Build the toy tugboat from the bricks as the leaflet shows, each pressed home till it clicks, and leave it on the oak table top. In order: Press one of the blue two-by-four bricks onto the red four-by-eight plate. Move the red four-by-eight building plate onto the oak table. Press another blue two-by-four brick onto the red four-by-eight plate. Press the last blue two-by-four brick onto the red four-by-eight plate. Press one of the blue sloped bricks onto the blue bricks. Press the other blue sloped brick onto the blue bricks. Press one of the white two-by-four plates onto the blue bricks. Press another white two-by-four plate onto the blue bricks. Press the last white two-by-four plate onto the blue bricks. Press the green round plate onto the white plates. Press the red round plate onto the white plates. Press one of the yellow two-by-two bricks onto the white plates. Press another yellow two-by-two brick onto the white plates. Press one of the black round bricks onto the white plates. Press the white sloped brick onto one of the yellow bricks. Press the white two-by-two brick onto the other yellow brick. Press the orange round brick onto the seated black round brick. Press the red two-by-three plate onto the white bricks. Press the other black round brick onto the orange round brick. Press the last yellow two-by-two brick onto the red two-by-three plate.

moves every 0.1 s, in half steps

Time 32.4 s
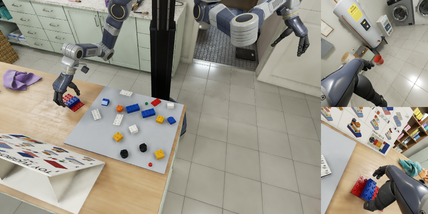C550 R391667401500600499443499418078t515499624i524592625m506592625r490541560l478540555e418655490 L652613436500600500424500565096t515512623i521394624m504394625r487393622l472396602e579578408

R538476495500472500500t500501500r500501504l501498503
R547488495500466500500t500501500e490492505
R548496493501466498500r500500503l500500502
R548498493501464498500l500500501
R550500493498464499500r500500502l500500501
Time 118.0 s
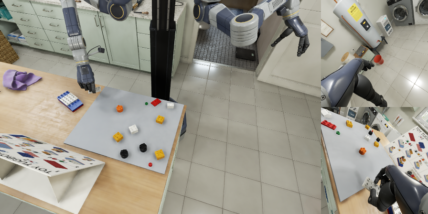C550 R417666415500600498534498406008t518530607i518561609m507544566r490542558l478541553e383569498 L652613436500600500424500565096t515512623i521394624m504394625r487393622l472396602e579578408

R442500495500476500500r500499502e498582555
R431498495499468497500m500500502l501499502e501610554
R422498496499464497500e499592525
R419498493500462500500e495566490
R418500490499462502500t500502498e491542469
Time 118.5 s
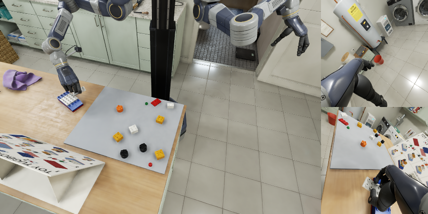C550 R396666413502600498561497420008t518530607i518561609m507544568r490541560l479540555e383591507 L652613436500600500424500565096t515512623i521394624m504394625r487393622l472396602e579578408

R422500491500462500500i501495497
R425498495500464500500t500503498m500500499r500500499l500501499
R433500496499470502500i501494497m500500498r500501498
R449506498501478503500l500501498
R468510499502484501500m500500498
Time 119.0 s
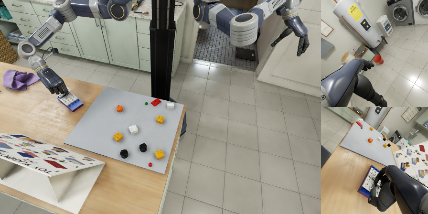C550 R379667411503600498580497440008t518530607i518561609m507544566r490542558l478541553e380598495 L652613436500600500424500565096t515512623i521394624m504394625r487393622l472396602e579578408

R485504501r500500499
hold
R501498503
hold
R501500503499500502500
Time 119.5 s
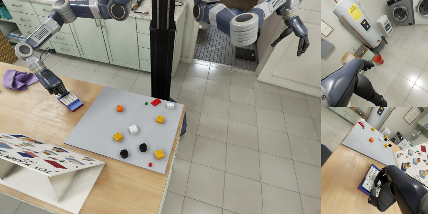C550 R377667411503600498581497442008t518530607i518561609m507544565r490542558l478541552e380599492 L652613436500600500424500565096t515512623i521394624m504394625r487393622l472396602e580578408

R502502501493502508500
R502504501489502511500
R502504501
R502504501497500501500
R502504501
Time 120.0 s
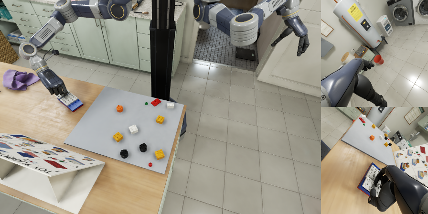C550 R377669410498600493581498441008t518530607i518561609m507544565r490542558l478541552e381600495 L652613436500600500424500565096t515512623i521394624m504394625r487393622l472396602e579578408

R502504501
R504504501
R504504501
hold
R501502503
R499504502
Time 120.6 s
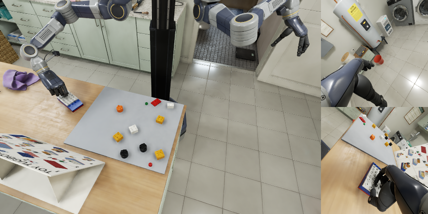C550 R378670410498600493581498441008t518530607i518562608m507544565r490542558l478541552e381601495 L652613436500600500424500565096t515512623i521394624m504394625r487393622l472396602e579578408

R499506502
R499510502
R501516503
R501522503
R501524503
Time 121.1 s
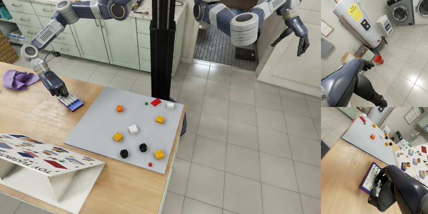C550 R378671410498600493581498441008t518530606i518562607m507544565r490542558l478541552e381602495 L653613436500600499424500565096t515512623i521394624m504394625r487393622l472396602e579578408

hold
hold
R500512500
R502506501
R501504503
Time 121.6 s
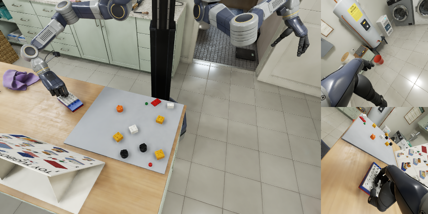C550 R378671410498600493581498441008t518530607i518562608m507544565r490542558l478541552e381602495 L652613436500600500424500565096t515512623i521394624m504394625r487393622l472396602e579578408

hold
hold
R499502502i501496499
R499500502t500501500i500499500
R497498503t500499500i500501500
Rt500497501i500503500
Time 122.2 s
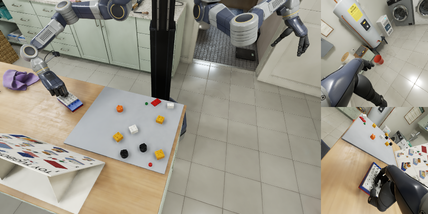C550 R377671410498600493581498441008t518530607i518562608m507544565r490542558l478541552e381602495 L652613436500600500424500565096t515512623i521394624m504394625r487393622l472396602e579578408

R499496504t500496501
R499494504t500498500
R500488504t500500499i500502500m500500502r500500501l500500501
R501484503m500499505r500500503l500500503e497484501
Ri499501500m500500506r500499504e498488499
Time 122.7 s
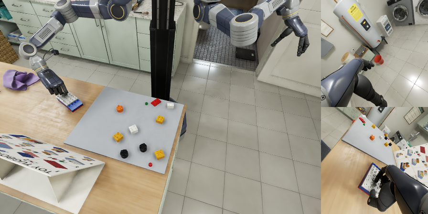C550 R377668411498600493581498441012t518528607i518566608m507543568r490542560l478541554e381600496 L652613436500600500424500565096t515512623i521394624m504394625r487393622l472396602e580578408

Rm500500506r500500504l501498505
Rm500500504r500500503l501498503
Rm500500503r500500502l500499503
Rt500505500i501495500r500499503l500500502
R502498501501502498500
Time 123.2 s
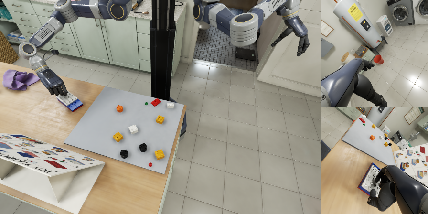C550 R377669411498600493581498441008t518530607i518563608m507543574r490541565l478539559e381600496 L652613436500600500424500565096t515512623i521394624m504394625r487393622l472396602e579578408

R501500498503502497500i501495500r500499502
R501500498503502497500t500502500i501495500
R501502498504502495500i500495500
R500502500506502496500t500502500
R502500501503502497500t500503500
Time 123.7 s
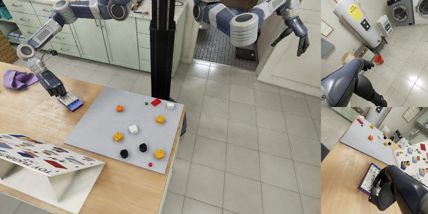C550 R377669410501600498579497439001t518534607i518557608m507543574r490540566l479539560e381600493 L652613436500600500424500565096t515512623i521394624m504394625r487393622l472396602e579578408

R502502501503502499500t500504500
R502506501t500499499i500499499
R501514503t500501498i501497498m500500499r500500499l500500499
R501522503t500502500i500500499m499500500r499500500l501500500
R501528503t500501501i500499500
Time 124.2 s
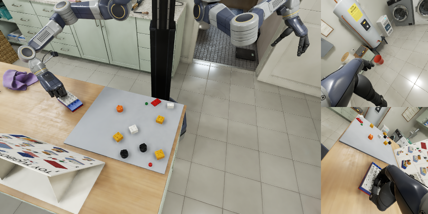C550 R377671410502600498579497439000t518538604i519555606m506543573r490540566l479539559e381601492 L653613436500600499424500565096t515512623i521394624m504394625r487393622l472396602e579578408

R501534503t500501500i500498500m500500497r500500497l500500498
R501534503l500500497
R499530504m500500497
R497518507503500499500m500500497r500500497l501501498e500500500
R497504507
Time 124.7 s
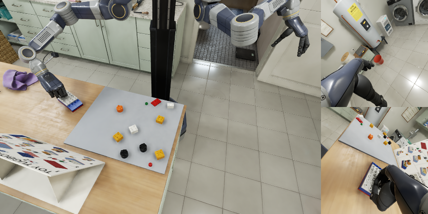C550 R378671409502600497579497439000t517539602i519553604m506544569r490540562l479540556e381602492 L653614436500600500424500565096t515512623i521394624m504394625r487393622l472396602e579578408

R497494507m500500497r500500497l501501498
R498486506m500500497r500501497l500500498
R500486504t500501501m500500497l500500498
Rt500500502i499503502m500500507r500500506l500499505
hold
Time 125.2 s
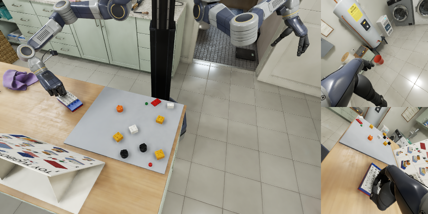C550 R377669410502600498579497439000t518538605i519555607m506543570r490540562l479539557e381601493 L652613436500600500424500565096t515512623i521394624m504394625r487393622l472396602e579578408

hold
hold
Rm500500501r500500501e504522501
Re509548504
Re515560501
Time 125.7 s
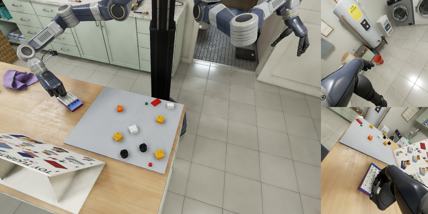C550 R377669410502600498579497439000t518538606i519556608m507543574r490540566l479539559e382606493 L652613436500600500424500565096t515512623i521394624m504394625r487393622l472396602e579578408

Re516558498
Re517556494
Re520558488
R500498500e523556485
Re524554481
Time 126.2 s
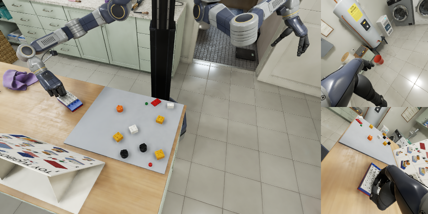C550 R377669410502600498579497439000t518538606i519556608m507543574r490540566l479539559e387622492 L652613436500600500424500565096t515512623i521394624m504394625r487393622l472396602e579578408

Re526550478
Re525546475
Re525544473
Re527542470
R504496501t500496501i500504500e527536470
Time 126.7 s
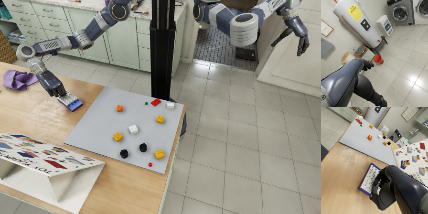C550 R377669410503600498579497438000t518538606i519556608m507543574r490540566l479539559e394635485 L652613436500600500424500565096t515512623i521394624m504394625r487393622l472396602e579578408

R515484501500504500500t500491501i499509500e521526484
R530472499500510500500t500492500i499508500
R559476497500520500500
R586490494500530500500
R604498493500536500500
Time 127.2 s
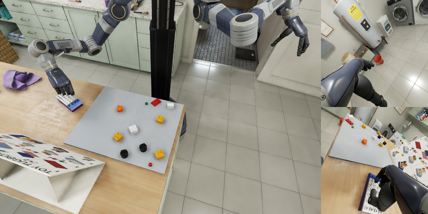C550 R392665409502600498566497425009t518530606i518565608m507543574r490540566l479539559e404644487 L652613436500600500424500565096t515512623i521394624m504394625r487393622l472396602e579578408

R608500492498538499500
R606498491498538499500
R606498491500536500500
R606500491498536499500
R606500491498538499500
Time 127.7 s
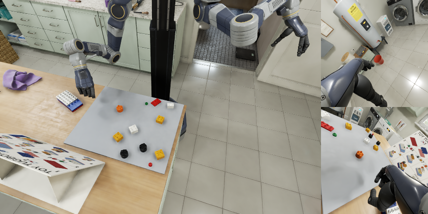C550 R422666406501600496535496407010t518530606i518565608m507543574r490540566l479539559e429659489 L652613436500600500424500565096t515512623i521394624m504394625r487393622l472396602e579578408

R606498491498538499500e628532485
R606498491498536499500e637520488
R605500493500538500500e635504500
R604500493500538500500e628490513
R603500494500538500500e608482526
